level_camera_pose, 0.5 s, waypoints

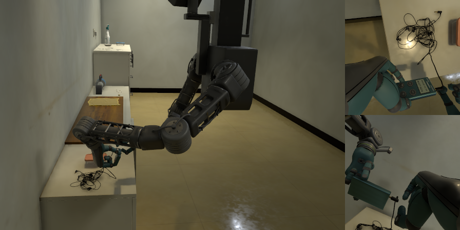R -225 561 1345, -71 64 -30, -66 -75 -4, 8, tips 18 31 106, 18 63 108, 6 44 74, -10 40 66. L -217 560 1238, 72 37 58, 36 -92 15, 24, tips 14 -21 124, 18 -75 126, 6 -45 62, -10 -43 56. Base. Camera 715, 1 28 96, 100 -4 0
R444640586429564470434425496008t500500500i500500500m500500500r500500500 L446640559572537558536408515024t500500500i500500500m500500500r500500500 B500500500

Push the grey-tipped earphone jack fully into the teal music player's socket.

R444640586430564470433425496000t500503500i501490500 L446640560572538558536408515009t505466488i502537487m500500501 B500501500
